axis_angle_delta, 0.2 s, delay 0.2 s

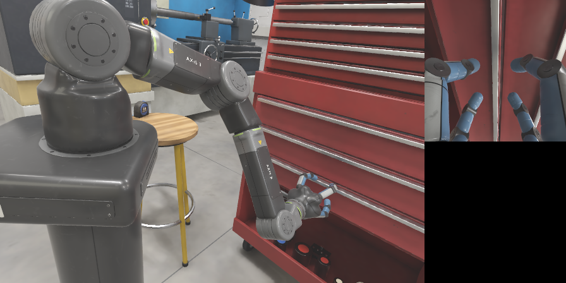R 232 -591 611, 65 -76 0, -54 -46 71, 63, tips 0 -40 146, 39 0 147, 0 39 147, -39 0 147. Camera -409 -186 1035, 92 -7 -40, -4 -100 8

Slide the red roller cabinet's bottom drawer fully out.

position: 0.8 -0.9 0.0; rotation: 0.84 0.44 -0.32 0.1; gripper: 5.5; thumb: 0.0 0.4 0.0; index: -0.5 0.0 0.0; middle: 0.0 -0.5 0.0; ring: 0.5 0.0 0.0
